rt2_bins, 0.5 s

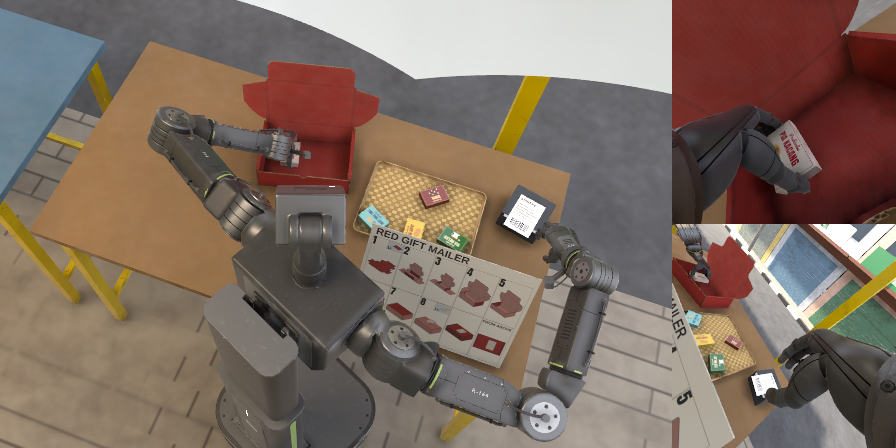R 522 -282 1152, 14 21 -97, 55 79 25, 37, tips 12 14 104, 18 64 106, 3 64 105, -11 63 102, -23 66 92. L 413 437 862, 3 -6 -100, -77 -64 1, 71, tips 12 3 105, 18 -81 106, 3 -81 105, -10 -81 102, -23 -78 90. Base. Camera -316 -361 2533, 35 29 -89, 70 -71 4

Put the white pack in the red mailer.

0 128 128 128 128 128 128 138 128 128 128 128 128 128 128 128 128 128 128 128 128 128 128 127 128 105 129 128 128 78 128 128 128 128 128 128 128 128 128 128 128 128 128 128 128 128 128 128
